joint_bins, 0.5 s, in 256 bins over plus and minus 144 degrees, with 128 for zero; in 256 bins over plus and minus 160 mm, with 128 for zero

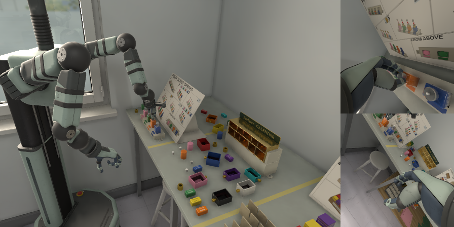R joints 119 10 -30 128 -58 18 -76, 384 -240 100, 0 0 -100, 74 68 -1, 48, tips 13 9 105, 20 69 105, 6 70 105, -8 33 55. L joints 113 -8 18 95 54 -23 91, 462 231 85, -1 0 -100, 9 -100 0, 10, tips 13 -29 104, 21 -52 105, 5 -51 104, -8 -35 48. Torso joints 812. Base. Camera 710 -904 708, -11 88 -46, 99 14 2

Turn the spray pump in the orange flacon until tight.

128 128 128 128 128 128 128 153 128 128 128 128 128 128 128 128 128 128 128 128 134 128 121 147 112 164 100 0 128 127 128 128 129 127 128 129 127 127 127 127 127 128 128 128
